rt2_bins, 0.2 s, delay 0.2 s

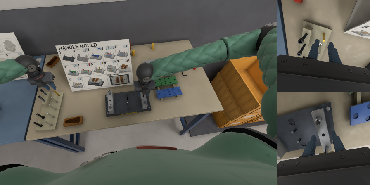R 519 -100 941, 1 0 -100, 0 -100 0, 42. L 638 444 956, 0 0 -100, 0 -100 0, 26. Base. Head -9 60. Camera 130 -7 1655, 49 -8 -87, -15 -99 0

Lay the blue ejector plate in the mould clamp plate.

0 130 115 140 128 127 100 158 128 128 128 128 128 128 195 128 128 128 128 128
